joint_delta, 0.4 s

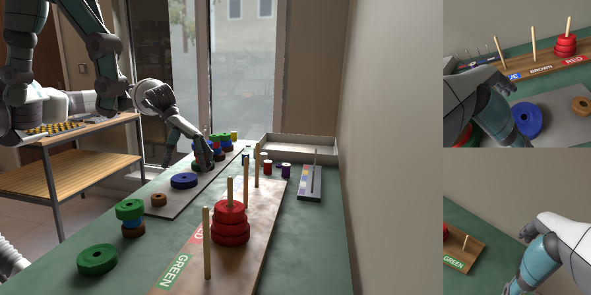R joints 136 46 -61 97 73 -101 45, 785 -230 1214, 0 0 -100, 100 0 0, 119, tips 21 -14 152, 30 130 154, 6 130 155. L joints 110 84 -70 129 72 -58 61, 645 316 921, 3 -33 -94, -100 -9 0, 117, tips 21 11 153, 30 -127 155, 6 -127 155. Torso joints 292. Base. Camera 1054 -468 1246, -32 90 -29, 94 33 -1

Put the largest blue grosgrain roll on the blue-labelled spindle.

Rt500500500 L482487492505466510524481t500487501i500509500m500509500
